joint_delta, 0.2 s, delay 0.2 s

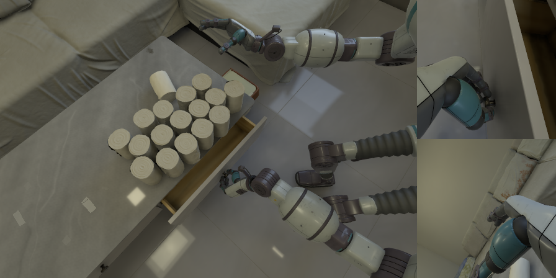R joints 5 26 22 115 53 11 73, 582 -513 715, 88 44 17, 44 -90 7, 119, tips 21 -14 152, 30 130 154, 6 130 155. L joints 33 14 -43 97 -10 -57 121, 543 -75 310, 22 -68 -70, -55 -68 50, 19, tips 22 -41 151, 31 -82 154, 6 -79 153. Torso joints 253. Camera 604 155 1317, 2 -39 -92, -100 4 -4

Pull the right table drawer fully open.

R501499501501500498499500 L422579517580499527515486t502476490i499522492m501506498
